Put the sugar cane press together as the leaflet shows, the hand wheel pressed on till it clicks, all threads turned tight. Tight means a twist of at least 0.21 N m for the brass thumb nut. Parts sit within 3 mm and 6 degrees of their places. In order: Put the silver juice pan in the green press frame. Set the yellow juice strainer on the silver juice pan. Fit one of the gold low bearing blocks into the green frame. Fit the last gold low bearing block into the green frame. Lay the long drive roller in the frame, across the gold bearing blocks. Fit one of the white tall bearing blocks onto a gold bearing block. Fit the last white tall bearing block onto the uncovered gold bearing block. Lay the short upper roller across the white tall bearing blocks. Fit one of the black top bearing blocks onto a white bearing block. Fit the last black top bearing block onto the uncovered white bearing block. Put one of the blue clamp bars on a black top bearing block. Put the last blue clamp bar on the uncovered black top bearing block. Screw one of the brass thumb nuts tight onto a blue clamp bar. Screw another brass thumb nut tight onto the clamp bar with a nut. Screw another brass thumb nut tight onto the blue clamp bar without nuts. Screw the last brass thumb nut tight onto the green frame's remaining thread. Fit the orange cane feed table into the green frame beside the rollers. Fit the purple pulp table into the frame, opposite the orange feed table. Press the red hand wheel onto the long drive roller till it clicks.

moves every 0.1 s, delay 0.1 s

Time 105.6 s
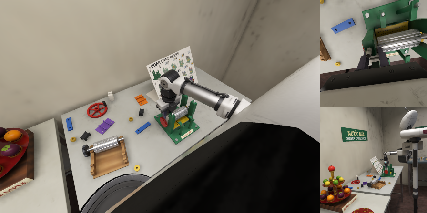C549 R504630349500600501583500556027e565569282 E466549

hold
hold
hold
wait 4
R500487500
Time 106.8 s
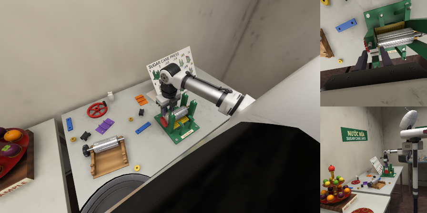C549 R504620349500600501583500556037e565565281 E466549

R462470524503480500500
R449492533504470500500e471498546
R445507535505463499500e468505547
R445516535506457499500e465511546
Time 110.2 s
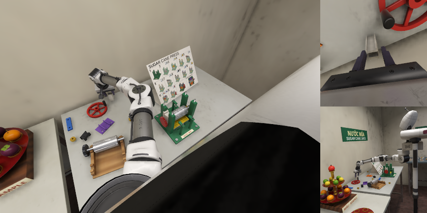C549 R404650414491593536403501474044e477583334 E466549

hold
R500500500500500500460
R500500500500500500460
R500500500500500500460
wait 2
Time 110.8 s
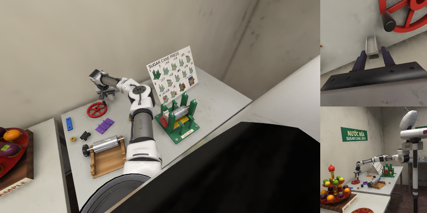C549 R404651413491593536403501474044e477584334 E466549

R500500500500500500468
hold
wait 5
R504488499500502500500
R511476498500504500500
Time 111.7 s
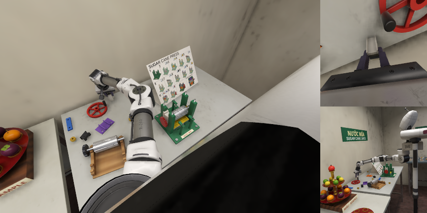C549 R404651413491593536403501474027e477584334 E466549

R530467493500511500500e532478502
R549467487500520500500e547474501
R562469483500528500500e552473497
R564471482500532500500e547474494
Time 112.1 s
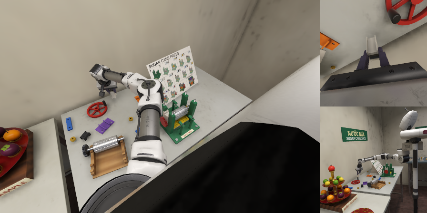C549 R415641410496593538401501489027e489576334 E466549

R565473481500536500500
R565472481500540500500
R566472480499543500500
R566472480499545499500e528480489
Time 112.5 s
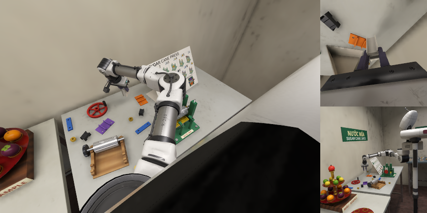C549 R440629402513593535407499537027e507567331 E466549

R565472479500546499500e526479488
R564472478500547499500e526482487
R564472477500548500500e527486486
R563472478499548500500e524478484
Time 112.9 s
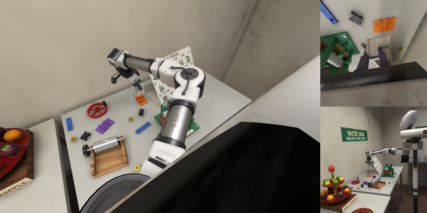C549 R467618394532593520447499585027e519560326 E466549

R563472477499548499500e523473481
R562471477500547499500e524477480
R562472477500545499500e526483478
R561473478500543500500e526488478
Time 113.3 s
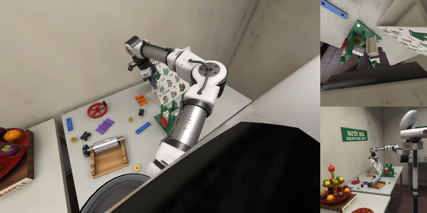C549 R492607384537593496510500599027e529551318 E466549

R562478478499541500500e527491476
R561484478499538500500
R560495479500533499500
R554504481500527499500
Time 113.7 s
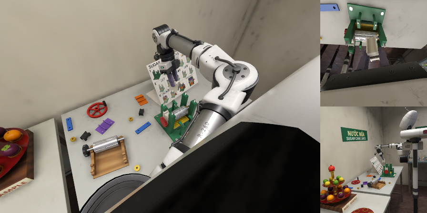C549 R517598375528593476563501577027e540547308 E466549

R541509486500518499500e518502483
R527508491500511500500
R513504496
hold
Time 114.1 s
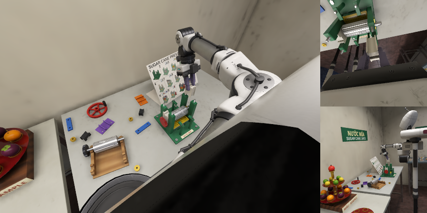C549 R534600369521593469583500556027e548548300 E466549

hold
hold
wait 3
R500509501
R500518502501500500500
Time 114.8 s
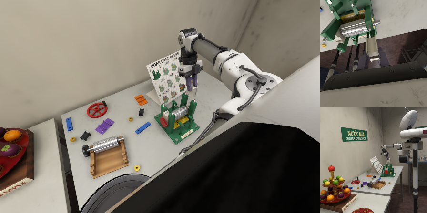C549 R535601368520593469583500555027e549548300 E466549

R500521502
R500516501
R500516500e500500500
R500520500e498495500
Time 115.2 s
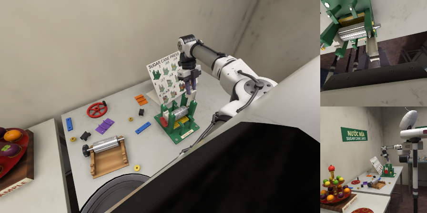C549 R535608369520593470583500555027e550552300 E466549

R500530500e500503501
R500539500e503516502
R500538500e503518503
R500529501
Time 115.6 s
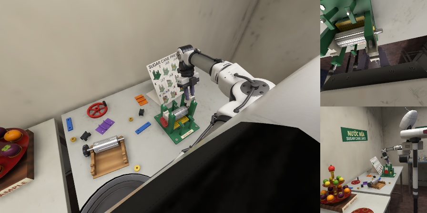C549 R535620369520593470583500555027e550554301 E466549

R500519500
R500512500
R500506500
R500502500
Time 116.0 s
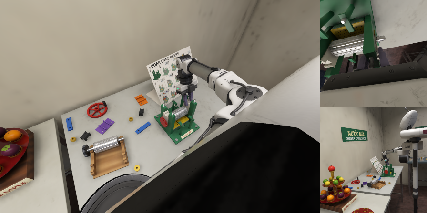C549 R535629369520593470583500555027e551559302 E466549

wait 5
R500500500500500500510
hold
hold
hold
hold
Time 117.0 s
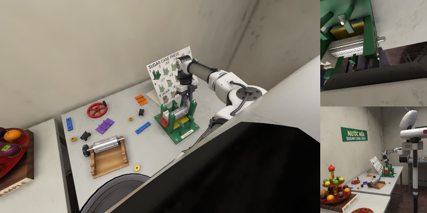C549 R535630369520593470583500555027e551560302 E466549

hold
hold
hold
R500487500
R500471500
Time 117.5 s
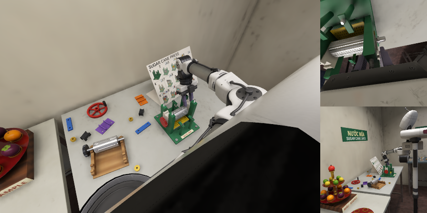C549 R535629369520593470583500555037e551560302 E466549

R499451500e496474495
R494443497500499500534e494468494
R475451489500495502500e497472491
R455468479500490505500e500481491
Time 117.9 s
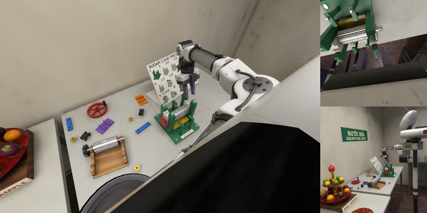C549 R534610368520593471583500556037e549550300 E466549

R442484474500485507500e502488491
R438493472501482508500e501494495
R436499471501480509500e500499499
R436502471501479510500e499503503
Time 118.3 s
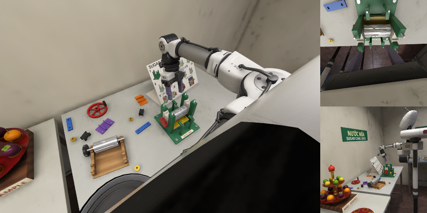C549 R510603358518595476568506573071e550544297 E466549

R436508472501477510500e497507508
R437514473502475509500e494511513
R437520473502475509500e491514517
R439523473502475509500e488517520
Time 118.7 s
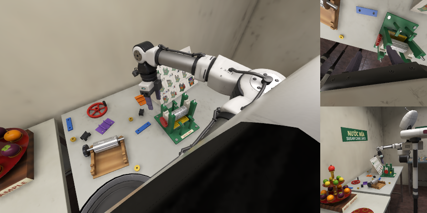C549 R485607347513598484540510591071e548546299 E466549

R440527474503476508500e485519523
R441529474503476508500e480519526
R441530474503477507500e475518528
R442530474503478506500e468519530
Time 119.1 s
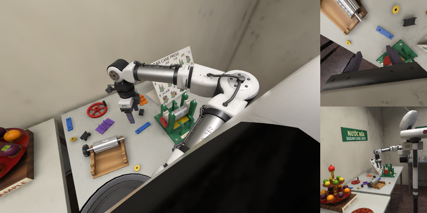C549 R460618336507599491506509599071e542553309 E466549

R442530474504480505500e463517530
R442529474504481504500e458516530
R444528475503484504500e453516528
R449526477503487503500e453515524
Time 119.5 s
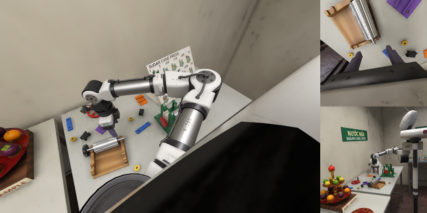C549 R437630326503600498477503597071e527560321 E466549

R461520482502491502500e462511517
R474513488501494501500e474508511
R487506495e488503505
R496502498500499501500
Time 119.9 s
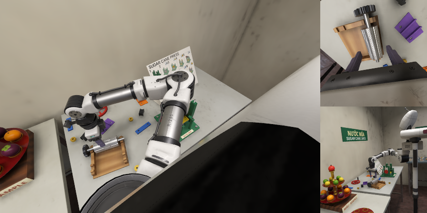C549 R422638320501600500466500594071e511565329 E466549

hold
hold
hold
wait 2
R500513500
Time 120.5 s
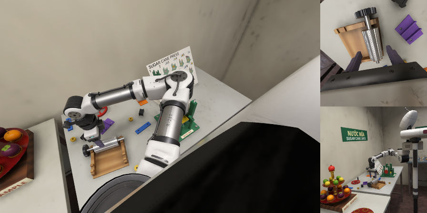C549 R422637319500600500465500594071e511565330 E466549

R500526499
R500535499
R501534500
R500528500e497511502
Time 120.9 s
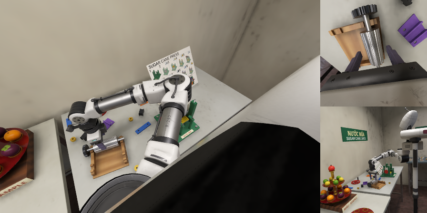C549 R422646319500600500465500594071e510570330 E466549

R500519499e497508501
R500510499e498504501
hold
hold
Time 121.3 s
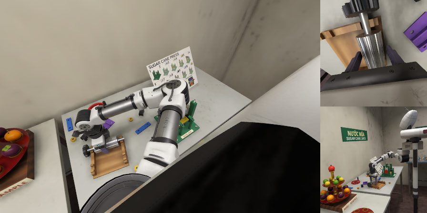C549 R422655319500600500466500594071e509575331 E466549

hold
hold
R500500501500501500460
R500500500500501500460
R500500500500500500460
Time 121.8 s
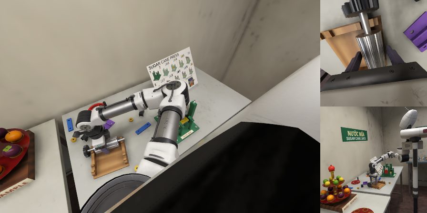C549 R422656319500600500466500594071e509576331 E466549

hold
R500500500500500500460
R500500500500500500490
R500500500500500500490
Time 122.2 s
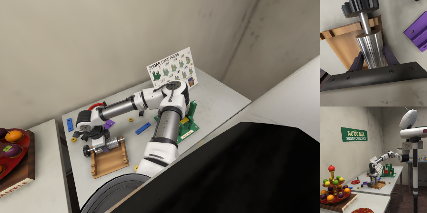C549 R422656319500600500466500594055e509576331 E466549

R500500500500500500490
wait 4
R500487501
R502473501
R509455505
R521442508500499501500e528468488
R534443515e541468481
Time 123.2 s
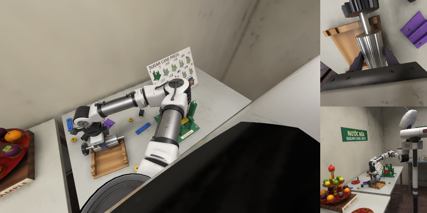C549 R424648319500600500466500594055e512572330 E466549

R544450519500498500500e549473475
R548457521500497500500e550480471
R549457521501496500500e548482468
R549456520500497500500e545484466
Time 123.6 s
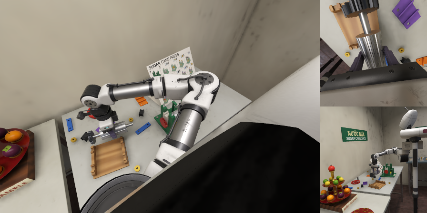C549 R440628326500600500463500593055e530561320 E466549

R550456521500497500500e540486465
R550458521500496500500e536489465
R551460522500496500500e532491466
R553465523500496500500e529495467
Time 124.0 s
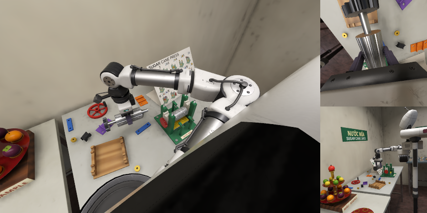C549 R460612334500600500458500591055e546556306 E466549

R556471524500495500500e527499468
R559481524500495500500e525504469
R561488525500495501500e522507471
R562495525500496500500e519510474
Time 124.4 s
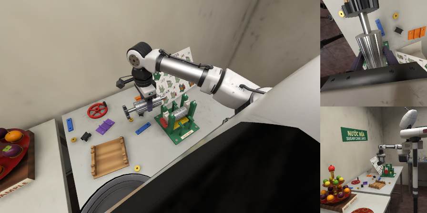C549 R482602343500600500451500587055e556556293 E466549

R561500526501496500500e515510478
R558505524501497500500e512511482
R553509522500497500500e510512486
R540509517e506507491
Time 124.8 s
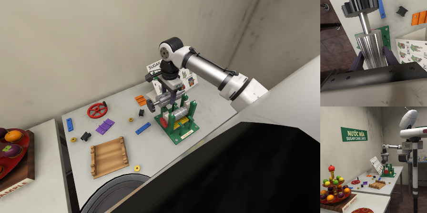C549 R506603353500600500446500584055e563561284 E466549

R526506511e503503495
R513501505e502503497
Re501502499
hold
